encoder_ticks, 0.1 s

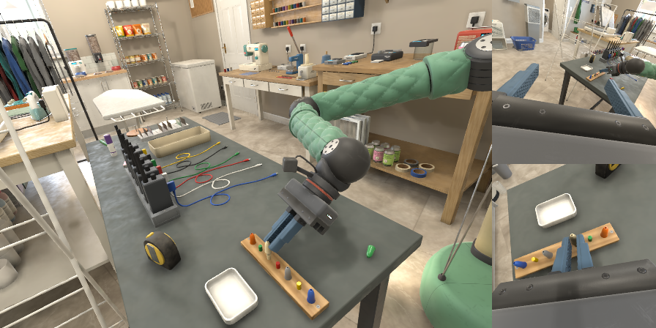R joints 63 58 -64 112 -151 78 -109, 871 -388 47, 75 -26 -61, -33 -95 0, 11. L joints 42 36 -21 116 -103 47 -11, 806 136 244, 56 -83 -7, -83 -56 0, 110. Torso joints 498. Camera 1126 -120 413, -56 -70 -46, -74 67 -12
2768,2713,1320,3319,329,2931,805,11,2520,2463,1809,3369,881,2588,1918,110,498

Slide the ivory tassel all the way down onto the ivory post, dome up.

2766,2713,1320,3317,332,2928,807,8,2520,2463,1809,3369,881,2588,1918,110,498
